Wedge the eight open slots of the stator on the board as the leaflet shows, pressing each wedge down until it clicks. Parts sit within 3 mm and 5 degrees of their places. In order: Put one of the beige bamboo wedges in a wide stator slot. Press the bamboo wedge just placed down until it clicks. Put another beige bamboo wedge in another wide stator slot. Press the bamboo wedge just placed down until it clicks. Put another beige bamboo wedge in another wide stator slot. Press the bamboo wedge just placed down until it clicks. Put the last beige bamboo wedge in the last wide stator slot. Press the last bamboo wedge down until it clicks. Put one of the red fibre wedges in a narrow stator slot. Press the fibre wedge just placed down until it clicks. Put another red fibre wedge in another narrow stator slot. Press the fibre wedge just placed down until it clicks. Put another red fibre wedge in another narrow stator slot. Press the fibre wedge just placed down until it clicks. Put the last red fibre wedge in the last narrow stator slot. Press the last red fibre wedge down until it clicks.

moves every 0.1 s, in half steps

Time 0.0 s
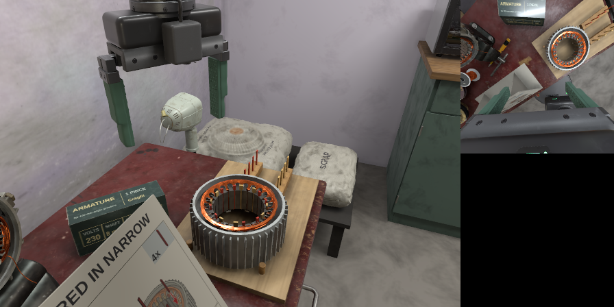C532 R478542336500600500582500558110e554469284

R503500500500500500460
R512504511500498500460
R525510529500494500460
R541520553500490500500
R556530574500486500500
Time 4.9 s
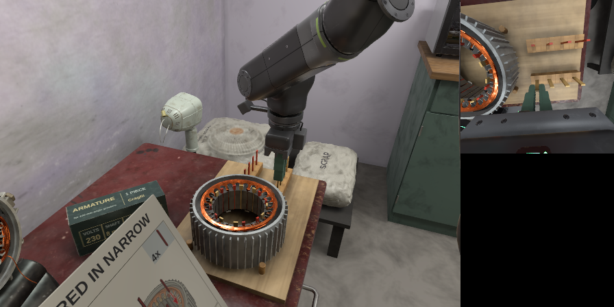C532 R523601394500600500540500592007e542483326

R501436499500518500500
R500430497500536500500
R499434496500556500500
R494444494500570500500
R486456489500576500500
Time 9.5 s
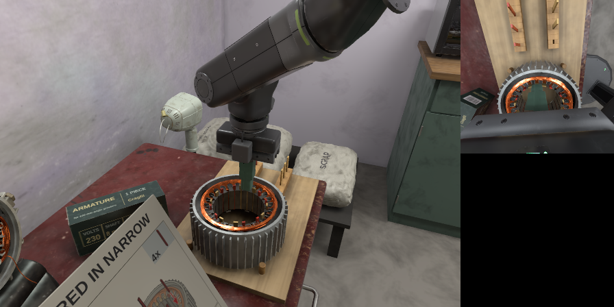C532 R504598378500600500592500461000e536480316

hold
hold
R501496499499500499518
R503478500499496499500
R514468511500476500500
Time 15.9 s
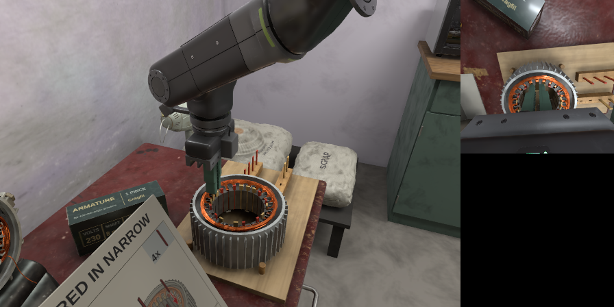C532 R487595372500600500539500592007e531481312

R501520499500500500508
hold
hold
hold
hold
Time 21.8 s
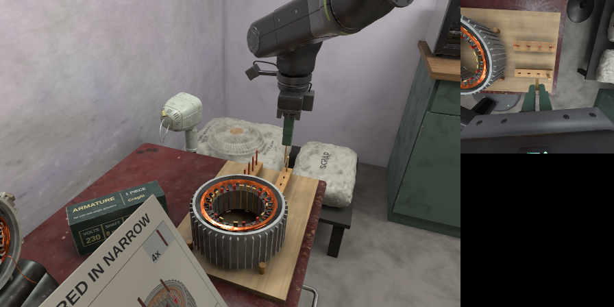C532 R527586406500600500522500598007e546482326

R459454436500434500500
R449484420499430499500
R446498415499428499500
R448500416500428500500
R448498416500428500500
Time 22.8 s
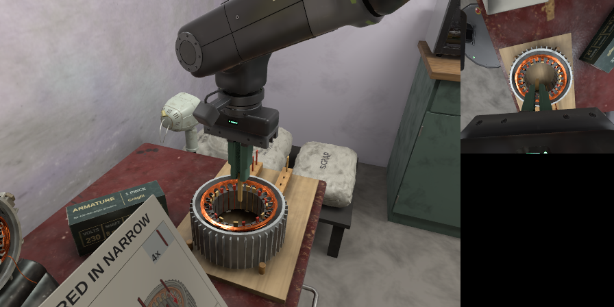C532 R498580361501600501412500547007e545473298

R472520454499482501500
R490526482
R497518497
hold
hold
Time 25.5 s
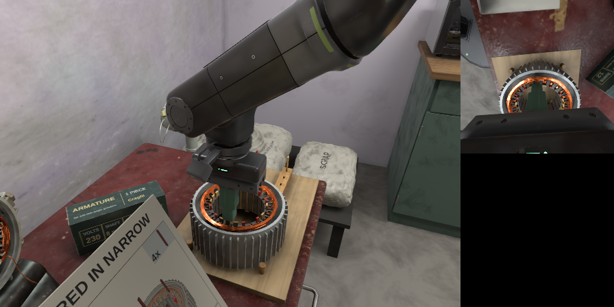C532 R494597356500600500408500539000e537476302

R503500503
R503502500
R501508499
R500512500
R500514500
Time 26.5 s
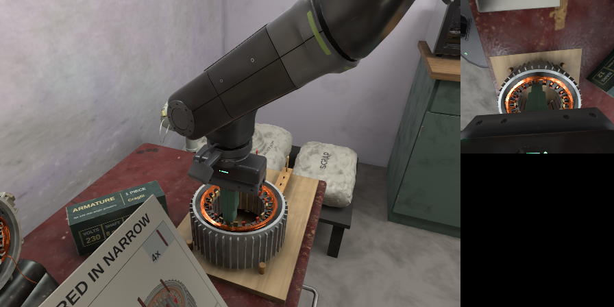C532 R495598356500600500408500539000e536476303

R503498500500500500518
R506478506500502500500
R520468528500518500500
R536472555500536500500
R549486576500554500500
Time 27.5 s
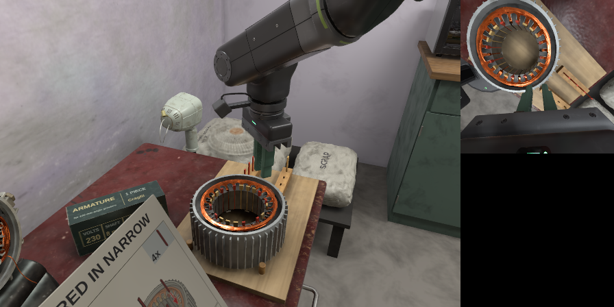C532 R512592383499600499461500592018e542479317

R551500577501574499500
R554500583500574500500
R558502587500570500500
R558506587501560499500
R544518564501536499500
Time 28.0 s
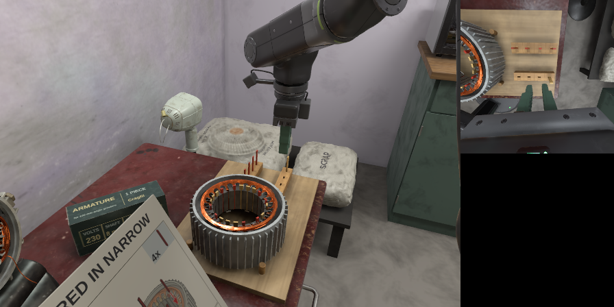C532 R528593409500600499535501594018e545486332

R523526536
R509516514
R501504501
hold
hold
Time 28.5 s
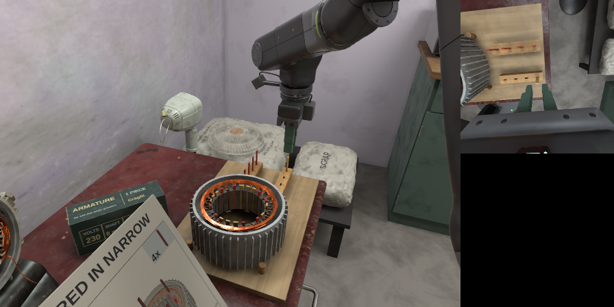C532 R532597414500600500539500592018e545489337

R500516497
R500534497501500501500
R499538499
R501530499
R501516499
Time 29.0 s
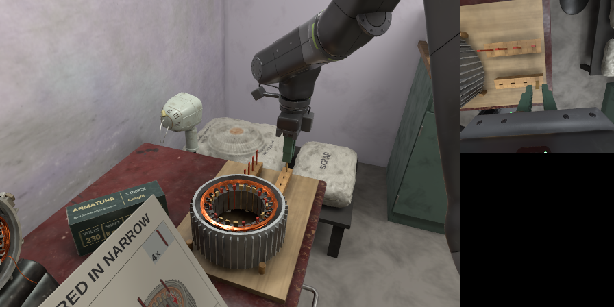C532 R531605414500600500539500592018e544491340

hold
hold
R500498497500500500482
hold
hold
hold
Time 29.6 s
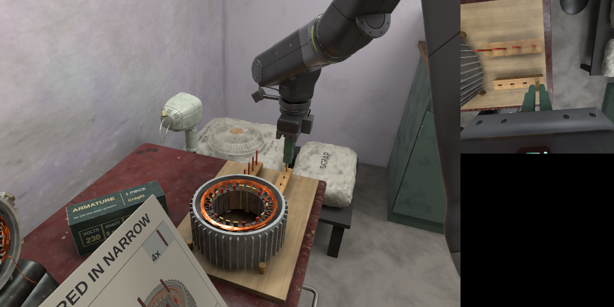C532 R531605414500600500539500592007e544491340

hold
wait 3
R500478497
R500454497
R500428497
R499414496
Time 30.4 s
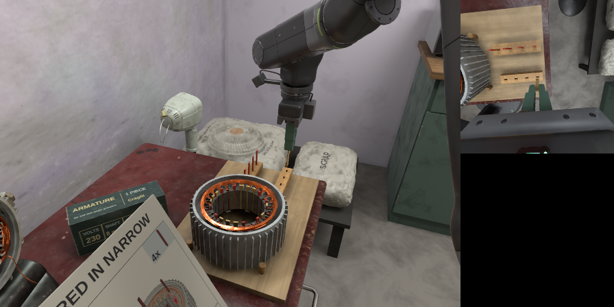C532 R531596414499600500539500592007e545488336

R493412476
R484424454
R472452423
R461482399
R458498388
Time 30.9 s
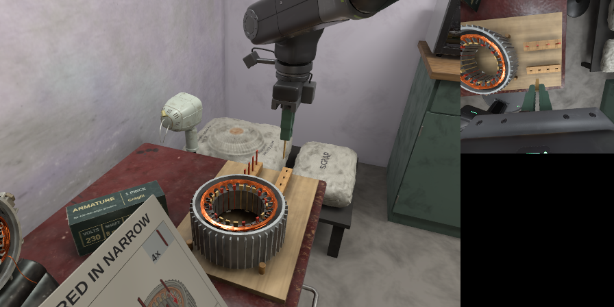C532 R524580395500600501539499592007e548478319

R458500388
R460498389
R461500390
R466504400
R470510418
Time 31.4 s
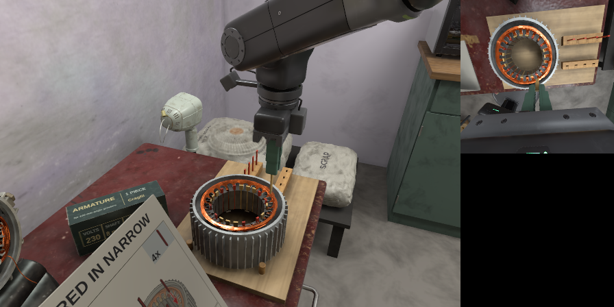C532 R514581367500600501539499592007e550472299

R481520451
R494524480
R499518496
hold
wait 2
R501500499
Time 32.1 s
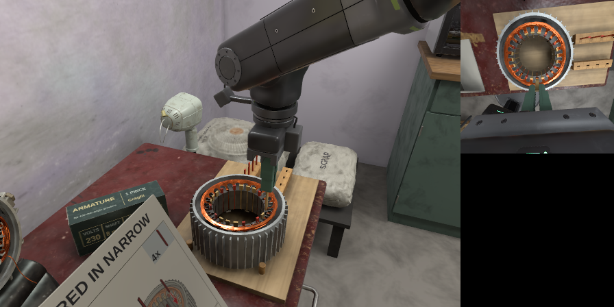C532 R512585362500600500539500592007e550471298

R501504499
R500510500
R500518500
R500528500
R501536499
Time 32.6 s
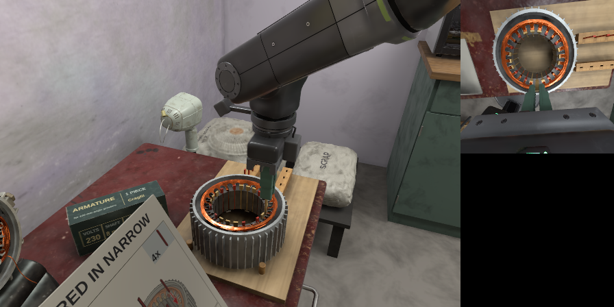C532 R512590362500600500539500592007e548472300

R501538499
R501536499500500500510
R500522500500500500508
hold
hold
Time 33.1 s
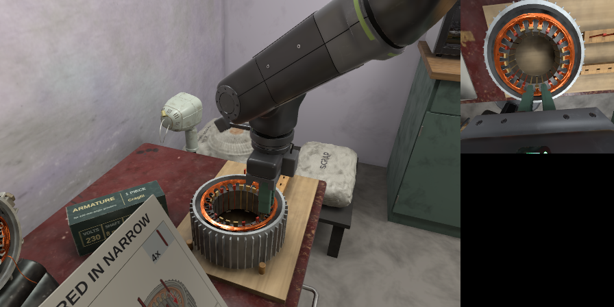C532 R512597362500600500539500592015e544474304

hold
hold
R499498499500500500485
R494498500
R493500502
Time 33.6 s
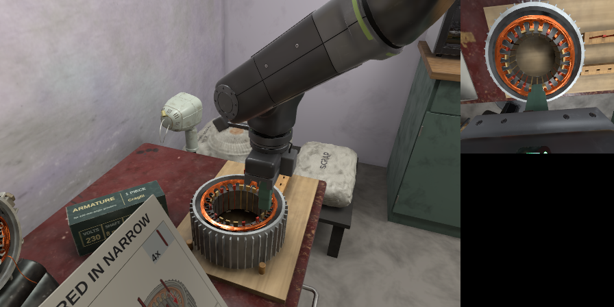C532 R511597362500600500539500592000e544474304

R496500501
R497500500
R499502499
R501506499
R501512499
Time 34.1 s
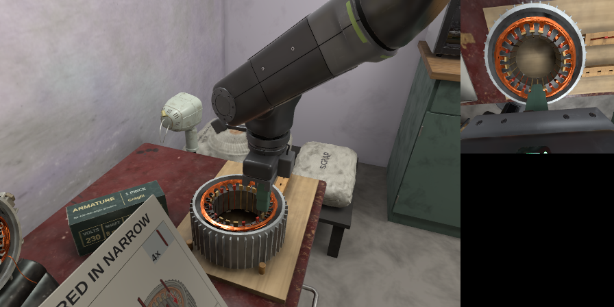C532 R510597363500600500539500592000e543474305

R500514500
R501520499
hold
hold
R500498500500500500518
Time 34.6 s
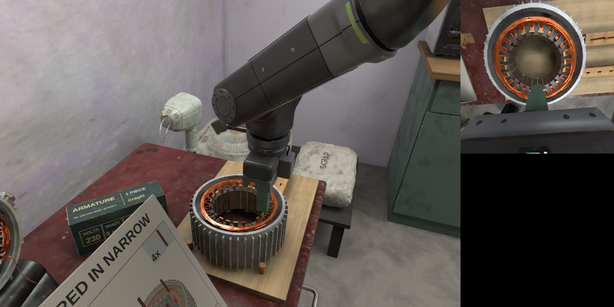C532 R510598363500600500539500592000e543475305

R500478506
R496466533
R493472565
R485486596
R481496615
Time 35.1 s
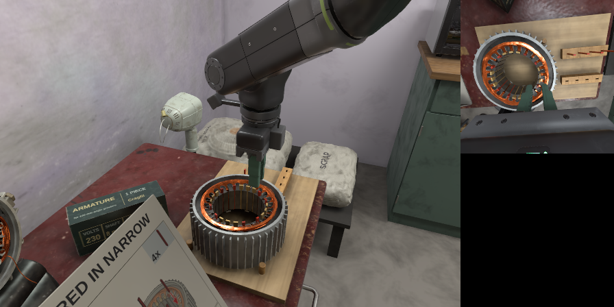C532 R507592379499600500539500592018e541477311

R482502619
R485506611501500499500
R490518579
R495526543
R499516516
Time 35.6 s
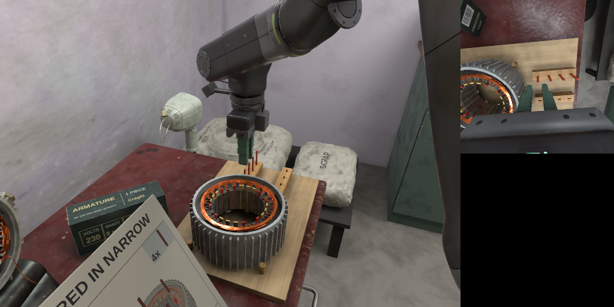C532 R504596401500600500539500592018e534487329

R500504503
hold
hold
R500516497
R500534497
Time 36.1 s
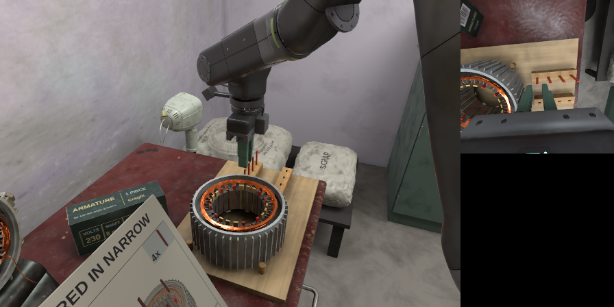C532 R504599402500600500539500592018e533488330

R499538499
R501530499
R501516499
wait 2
R501498499500500500482
hold
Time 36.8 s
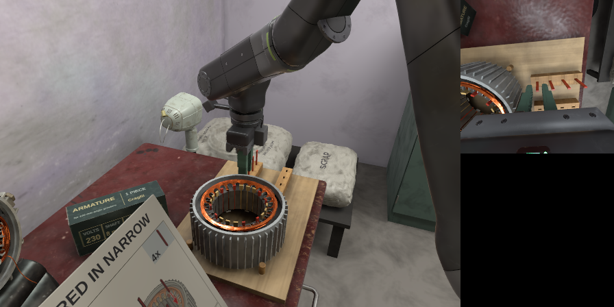C532 R504605402500600500539500592018e531491332

hold
hold
hold
hold
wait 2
R501478499
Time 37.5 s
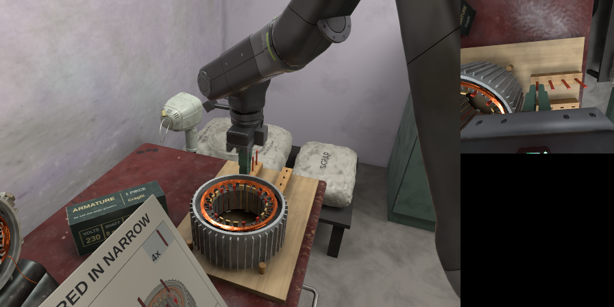C532 R504605402500600500539500592004e531491332

R501454499500502500500
R500430497500512500500
R499416496500524500500
R494416483500544500500
R487424465500562500500
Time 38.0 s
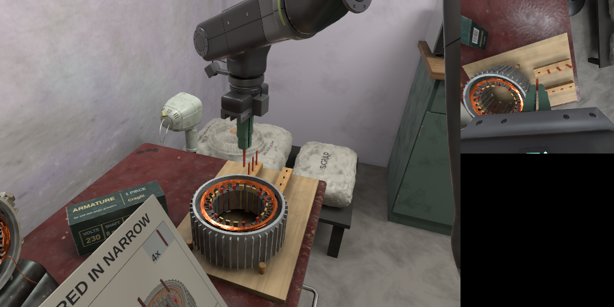C532 R503585399500600501562499578004e536484325

R475452442500570500500
R468480427499568501500
R465500421499556501500
R468508427500540500500
R481518454500520500500
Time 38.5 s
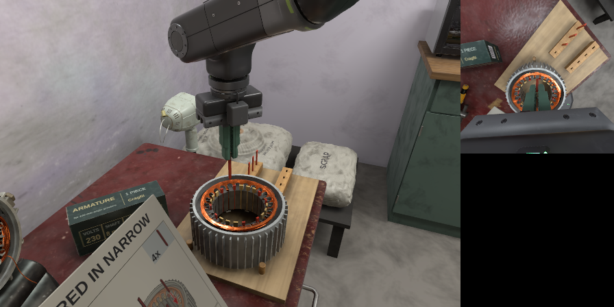C532 R494582381500600501592499538004e537478312

R493524482
R500518494499502501500
hold
hold
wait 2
R503502500
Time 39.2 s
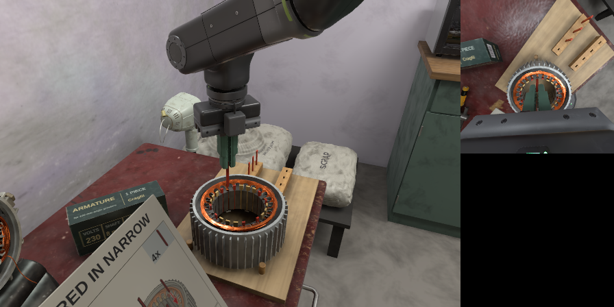C532 R494585380500600500593500537004e536479312

R503506500
R503512500
R501518499
R501526499
R501534499
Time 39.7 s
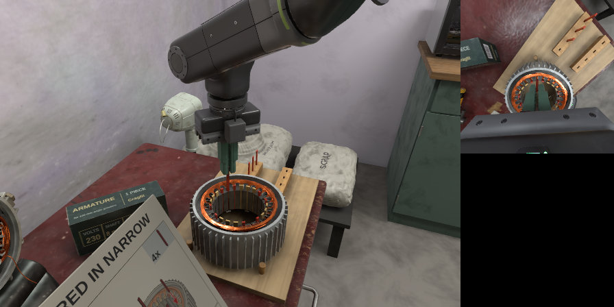C532 R494589380500600500593500537004e535480313

R501538499
R501536499500498500511
R501522499
hold
hold
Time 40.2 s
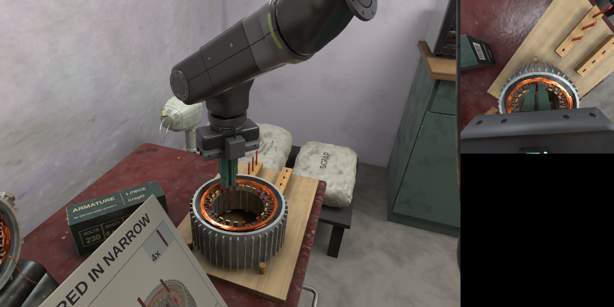C532 R494597380500600500593500538004e532482316

hold
hold
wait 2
R501498496500500500485
R503498494
R503498494
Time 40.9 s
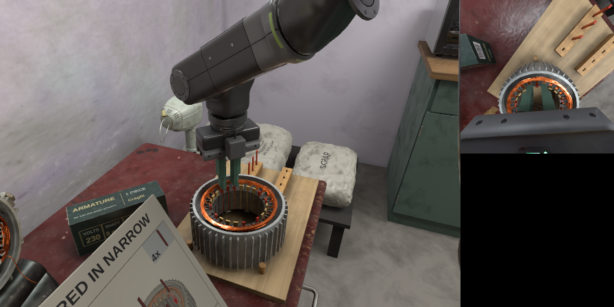C532 R494597379500600500593500538015e532482316

R501498493
hold
R503502497
R501508499
R501512499
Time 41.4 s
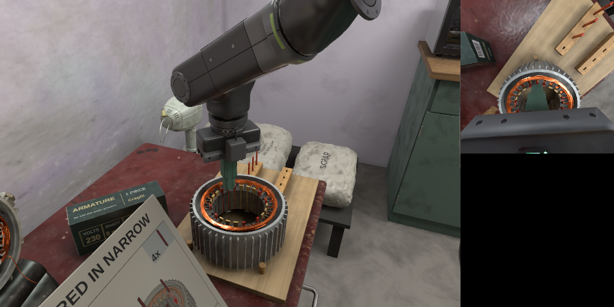C532 R494597379500600500593500538000e532482316

R501514499
R503518497
R503520497
hold
hold
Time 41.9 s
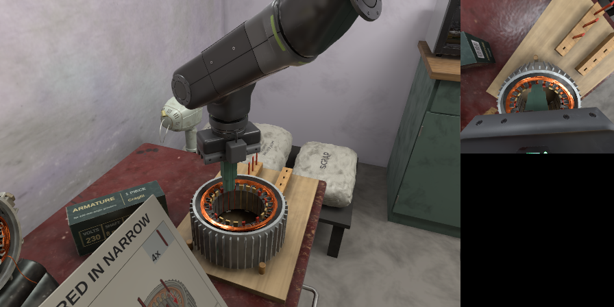C532 R494598379500600501593500538000e532482316

R501496499499502499518
R503476503499498499500
R513466529500476500500
R526472556500454500500
R534486572500438500500
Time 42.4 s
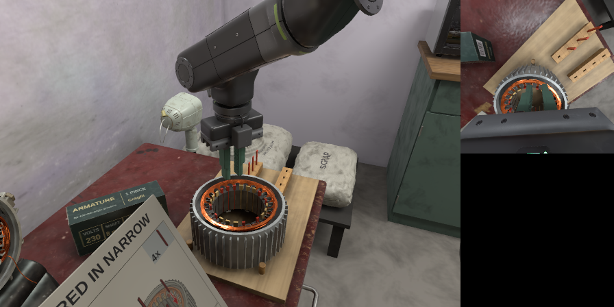C532 R497593385500600500585500553018e534482318

R534494577500428500500
R535502581500426500500
R537506583500432500500
R529518565501458499500
R519526538
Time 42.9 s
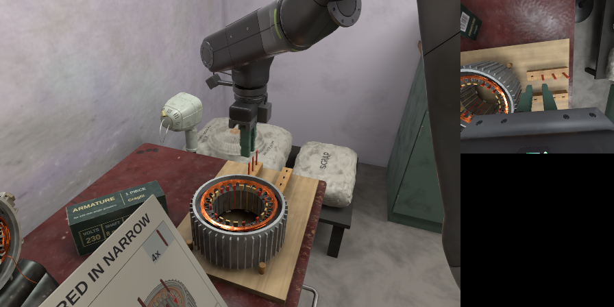C532 R506594406500600500540500592018e534489332

R507518515
R503504503501500501500
hold
hold
R499516499
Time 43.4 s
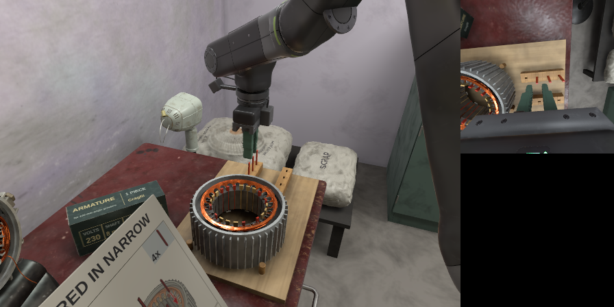C532 R507597409500600500539500592018e534490334

R499534499
R499538499
R500530497
R501516499
R501504499
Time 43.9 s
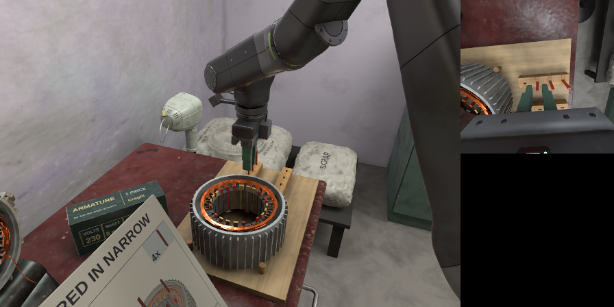C532 R507605408500600500539500592018e532493337

hold
R501498499500500500482
hold
hold
hold
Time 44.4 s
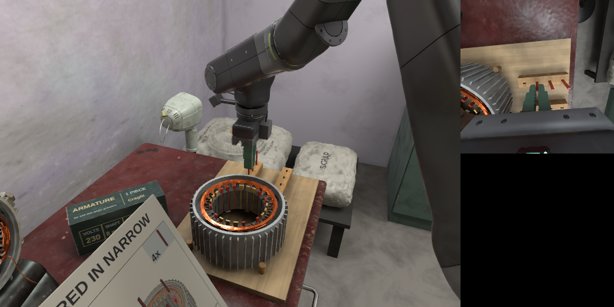C532 R507605409500600500539500592004e532493337

hold
hold
R500474497
R500448497500498500500
R500420497500490500500
R497404492500482500500
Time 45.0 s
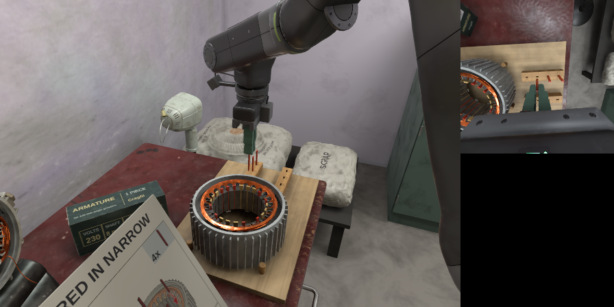C532 R507595409500600500536500593004e535489333

R487412465500470500500
R472434434500458500500
R460464406501450499500
R453488388499444499500
R448498381499444499500
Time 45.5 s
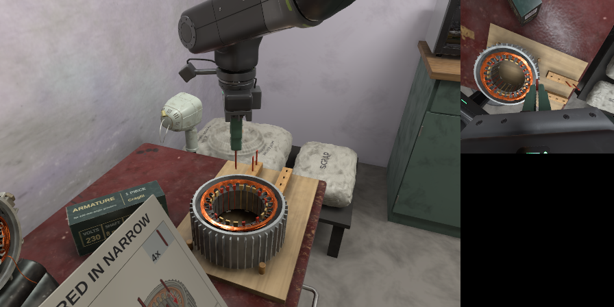C532 R498580389500600501496499600004e537480316

R448500384500448500500
R454504392499458501500
R462508407499472501500
R475518442499486501500
R490526473
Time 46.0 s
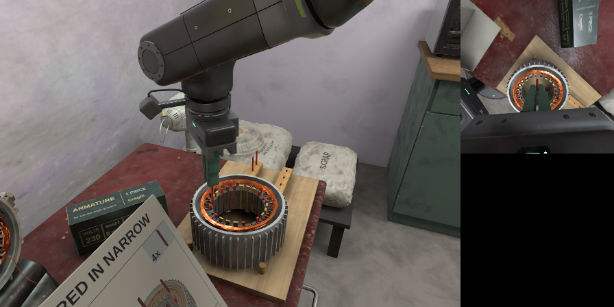C532 R487583363500600501462499593004e537475302

R498520493
hold
hold
hold
R501502501
R504506501
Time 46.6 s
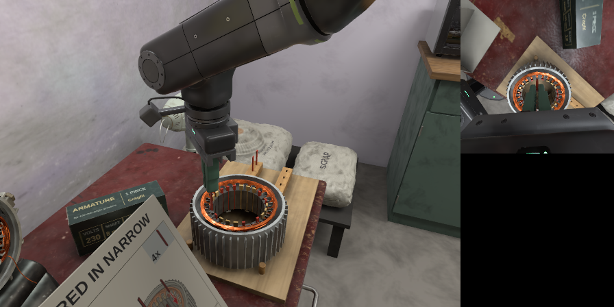C532 R486585362500600500463500593004e536476303

R503510500
R501516499
R501528499
R503536500
R501538501
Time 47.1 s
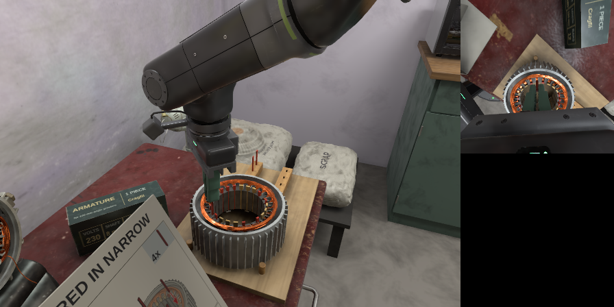C532 R487592363500600500463500593004e534477305

R501534499500500500511
R501522499
hold
hold
hold
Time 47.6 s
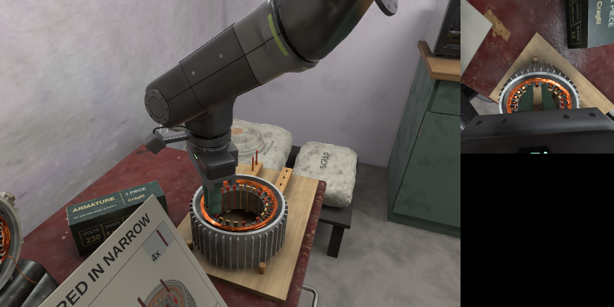C532 R487597363500600500463500593015e531479307

hold
R504498501500500500485
R507498501
R508498500
R508498500
hold
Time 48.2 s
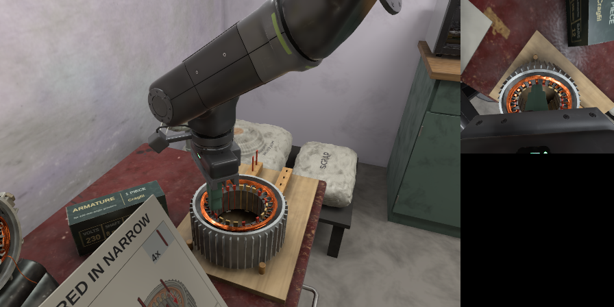C532 R488597363500600500463500593000e532479307

R503502500
R501508499
R501512499
R501514499
R501520499
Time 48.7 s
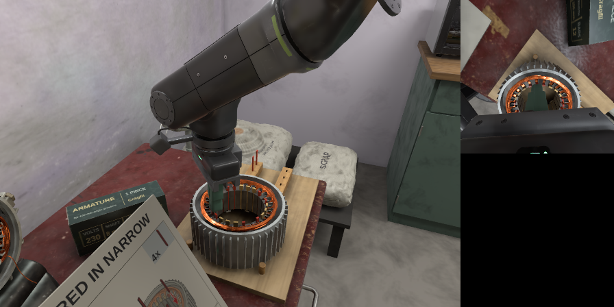C532 R488598363500600500463500593000e531479308

hold
hold
R501496499500500497518
R503476506500502497500
R516466535500514500500
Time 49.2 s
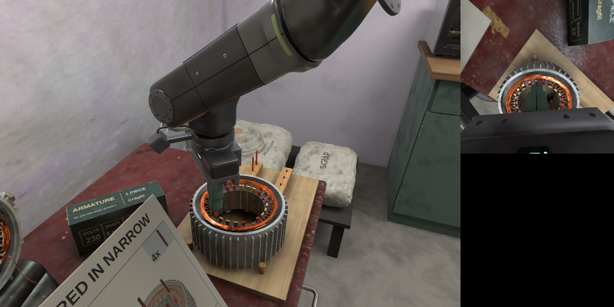C532 R488596364500600500463500593010e532479307

R531472569500528500500
R541486598500544500500
R549496614500556500500
R552500619500562500500
R550498618503562500500
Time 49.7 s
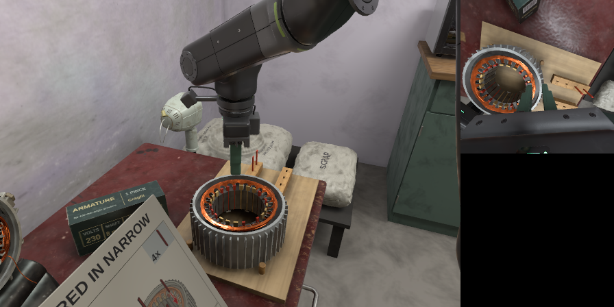C532 R498592387500600499500501600018e534483321

R550500615503556500500
R547506607500546500500
R535518579500526500500
R521526545
R507518518
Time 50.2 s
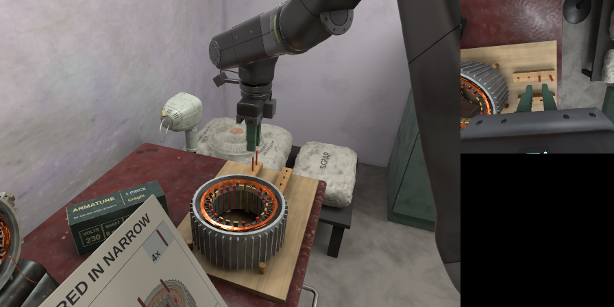C532 R510595414500600499539501592018e535493338

hold
hold
hold
hold
hold
R500516497
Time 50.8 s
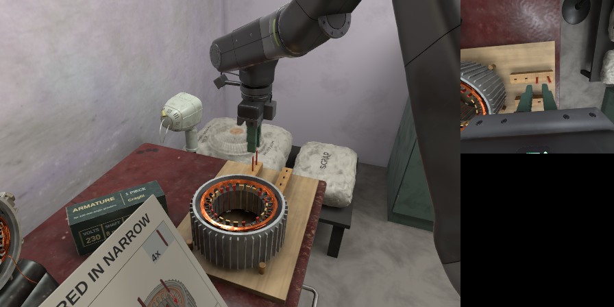C532 R510597416500600500539500592018e535493338

R500534497500502500500
R501538499
R501530499
R501516499
hold
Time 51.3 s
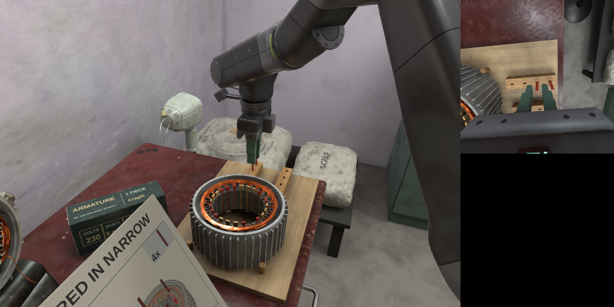C532 R510605416500600500540500592018e533496341

hold
R500498497500500500482
hold
hold
hold
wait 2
